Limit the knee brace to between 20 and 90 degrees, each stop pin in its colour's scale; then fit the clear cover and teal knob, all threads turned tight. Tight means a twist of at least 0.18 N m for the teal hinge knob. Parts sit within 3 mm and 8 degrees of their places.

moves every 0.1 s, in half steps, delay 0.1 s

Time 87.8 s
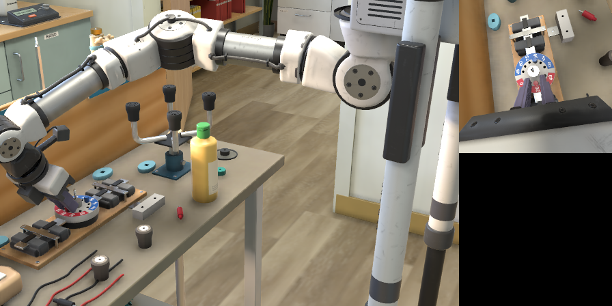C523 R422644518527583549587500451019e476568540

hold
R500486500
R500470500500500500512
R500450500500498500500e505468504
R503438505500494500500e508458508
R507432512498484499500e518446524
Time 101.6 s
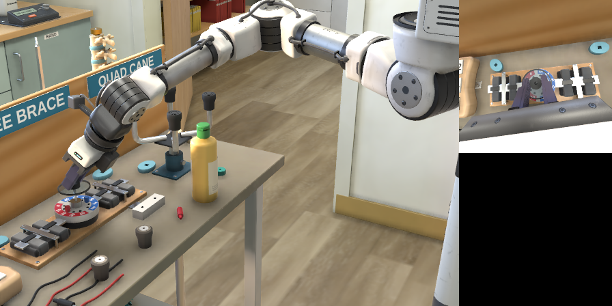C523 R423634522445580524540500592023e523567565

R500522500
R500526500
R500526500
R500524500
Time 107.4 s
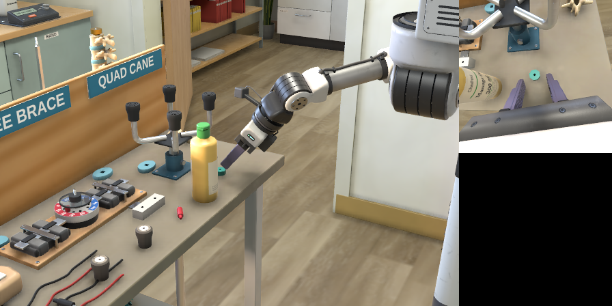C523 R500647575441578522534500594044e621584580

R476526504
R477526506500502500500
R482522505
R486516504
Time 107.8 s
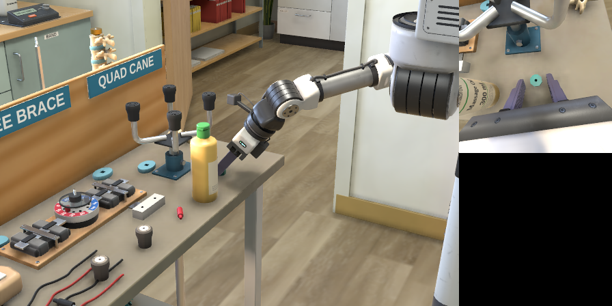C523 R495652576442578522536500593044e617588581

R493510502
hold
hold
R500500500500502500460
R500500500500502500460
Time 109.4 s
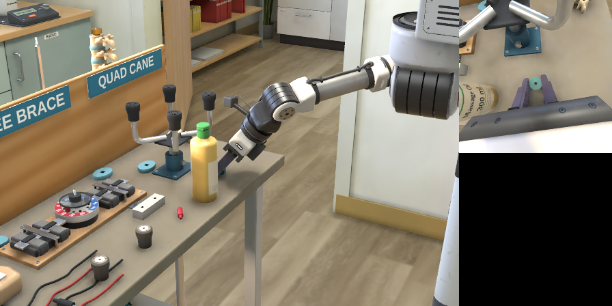C523 R494651577442578523536500593023e615589582

R512416495499496502500e524444496
R517398490499492502500
R518392482500490500500
R511390474500488500500
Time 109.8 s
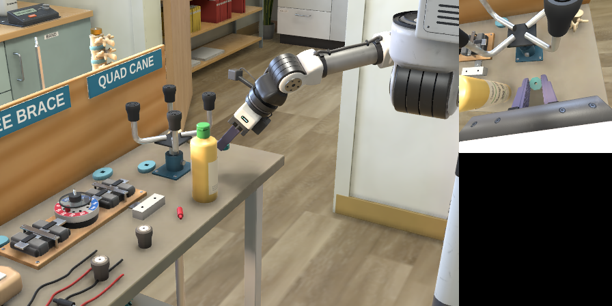C523 R496634575440577520533501594023e619578581

R502392465498488499500
R487398457498488501500
R473404447498486501500
R455420438499484502500
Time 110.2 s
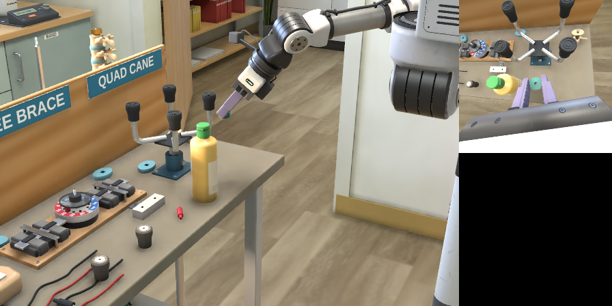C523 R496613567438577515525501597023e620562579

R440436433500486500500
R424458431500486500500e400466522
R414476430500486500500e386472520
R407498432502488501500e381482518
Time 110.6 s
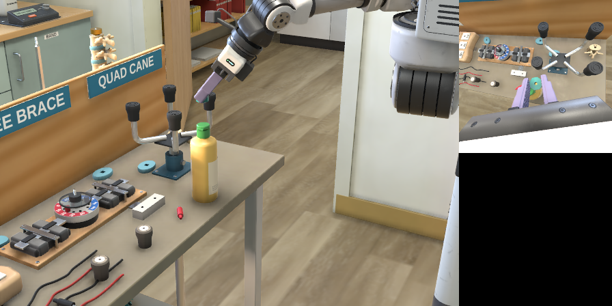C523 R483601554438578508515502599023e607553583

R406512436502488501500e374492510
R405526440502488501500
R407536445500488500500
R408548449500490500500
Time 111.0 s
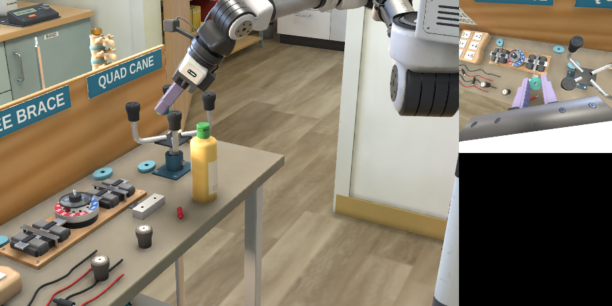C523 R464604541437578504506501600023e582551585

R411554454500490500500
R412560457501488502500e400536484
R413564461501488502500
R415570462500488500500
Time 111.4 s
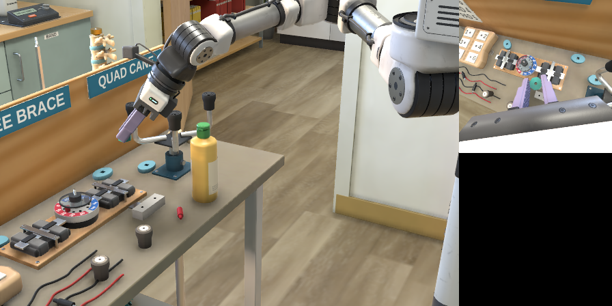C523 R446615531437578499498500600023e559557583

R417570464500490500500
R424564468500490500500
R435556473502492501500
R452540480502494501500
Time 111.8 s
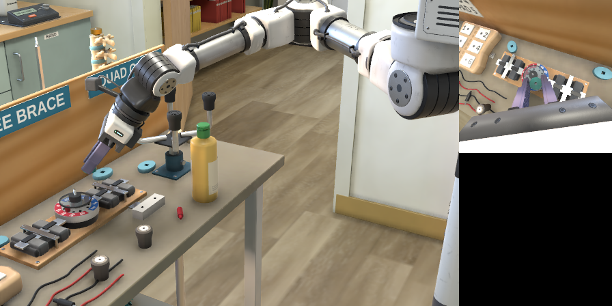C523 R429628524438578494491500600023e542567578

R468526489
R485512496500498500500
hold
R500500500
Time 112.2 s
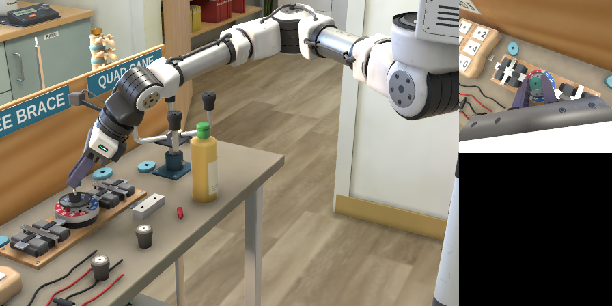C523 R424632522438578493489500599023e535571575

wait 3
R500500500
hold
hold
R498506499
R496512499
R496518499
R498516499e498506499
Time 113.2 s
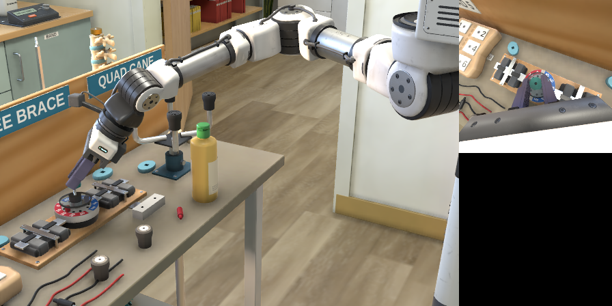C523 R423633522438578493489500599023e535572574

R500516500e500502500
R500512500
R500510500
hold
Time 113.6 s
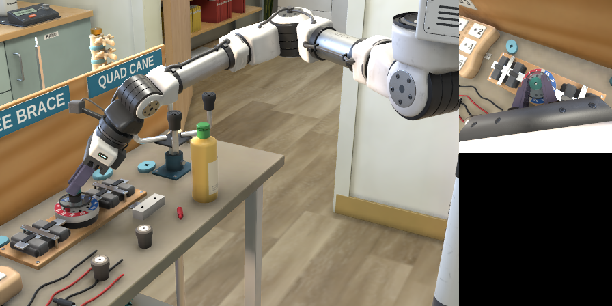C523 R423636522438578493489500599023e534573574

hold
R498506499500500500513
hold
hold
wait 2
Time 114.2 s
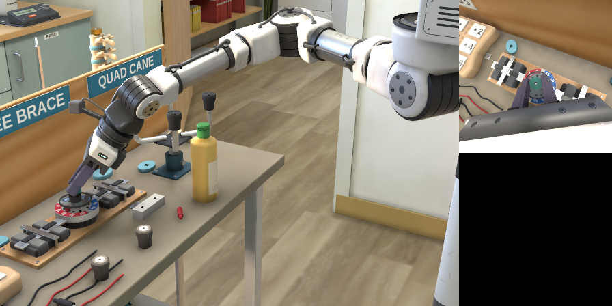C523 R423637522438578493489500599032e534573574

R500500500
hold
R502498501501500496500
R501500502501500490500
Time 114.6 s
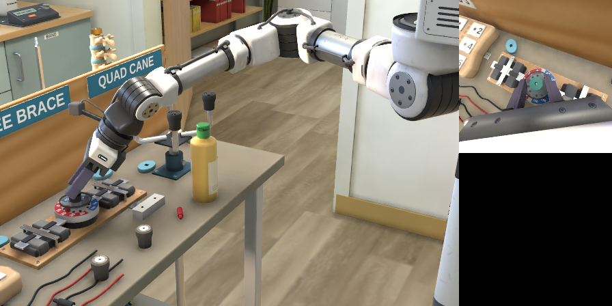C523 R423637522438578493489500599036e534573574

R502498501503500480500
R502498501504500472500
R502498501505500468500
R504500501504500464500
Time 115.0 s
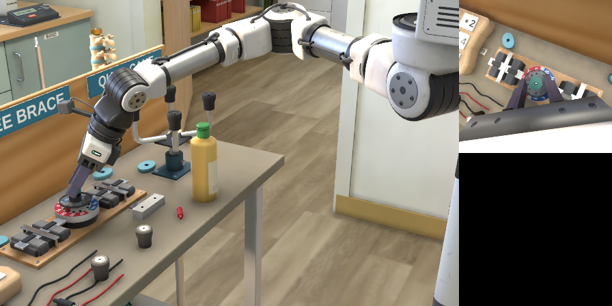C523 R423637522450586495489500599036e530570571

R504502501505500462500
R504502499505500462500
R504504501505500462500e450492450
R504504501504500464500
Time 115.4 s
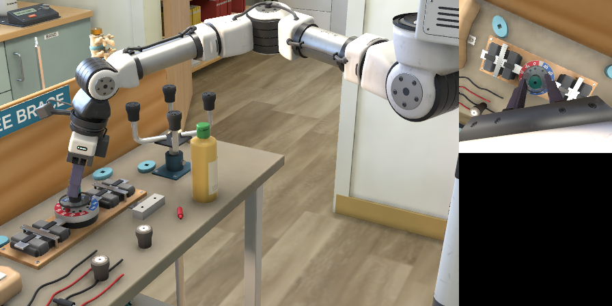C523 R424637522474596497489500599036e521568564

R504504501505500468500
R504508499504500472500
R502504501502500478500
R502502501502500486500
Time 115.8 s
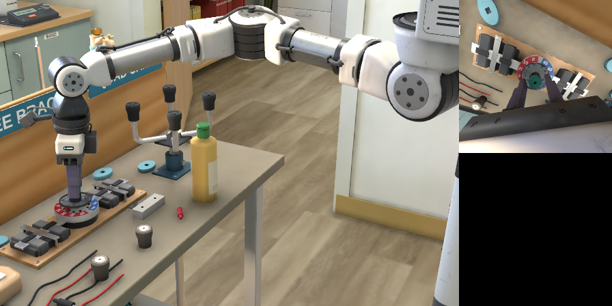C523 R425638522495600499489500599036e513568554

hold
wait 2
R500500500500500500464
hold
hold
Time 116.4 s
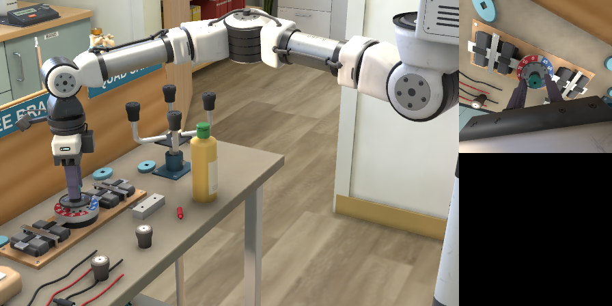C523 R425638522500600500489500599036e510569551

hold
hold
hold
hold
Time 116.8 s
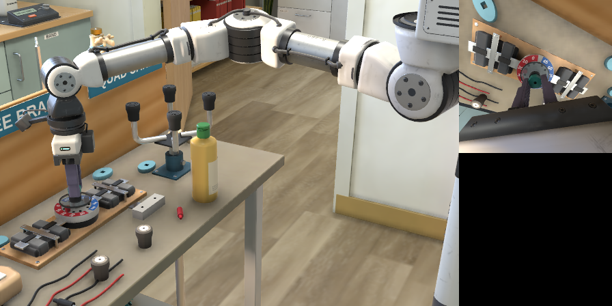C523 R425638522500600500489500599023e510569551

hold
R499502502500528500500
R499502502500558500500e497494497
R499502502502586501500
R499502502502604499500e496488493
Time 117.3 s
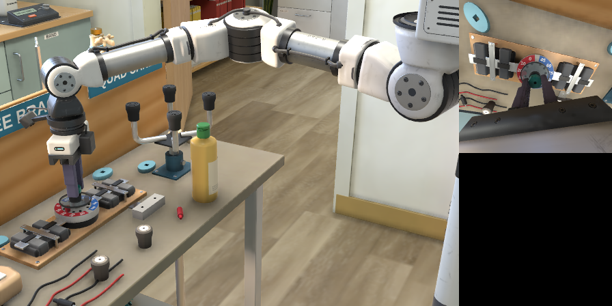C523 R425638522500600500514500599023e510569551

R499502502502616499500
R499502502502618499500e496488493
R499502504502618499500
R501502504502618499500e499486496
